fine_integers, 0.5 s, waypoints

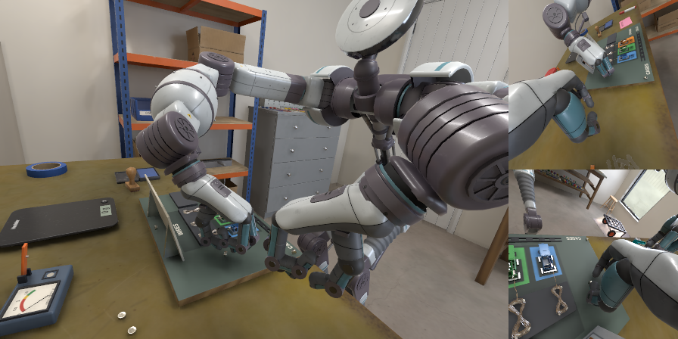R 713 144 33, 0 0 -100, -68 73 0, 3, tips 24 41 134, 27 75 136, 8 54 92. L 694 340 106, 0 0 -100, -50 87 0, 3, tips 24 -42 133, 27 -76 136, 9 -54 93. Base. Camera 918 526 357, -53 -79 -31, -84 53 9
71273,14353,3271,11486,-29218,23,284,2399,4129,13353,2674,7497,13582,832,5410,9246,69370,33973,10617,8061,-30355,29,288,2397,-4156,13331,2675,-7559,13578,885,-5409,9310,0,0,0

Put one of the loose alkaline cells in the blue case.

71223,14250,2411,11614,-29180,19,0,2399,4529,13353,2674,6997,13582,882,5393,9294,69376,33961,10625,8061,-30335,50,300,2404,-4164,13331,2594,-7589,13578,886,-5415,9281,3,0,0
